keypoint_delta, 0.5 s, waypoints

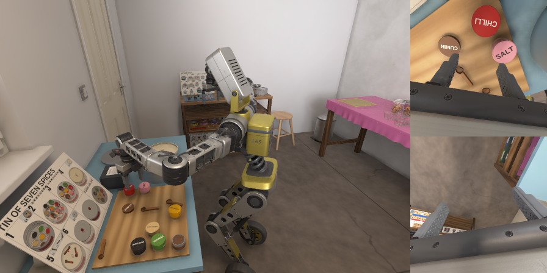R 27 430 1467, 0 100 0, -81 0 -59, 110. L -341 597 789, 0 100 0, 56 0 83, 66. Base. Camera 1508, -2 43 90, 100 4 0

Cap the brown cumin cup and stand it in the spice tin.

R500500500 L475520435499501499499500499 B500500500
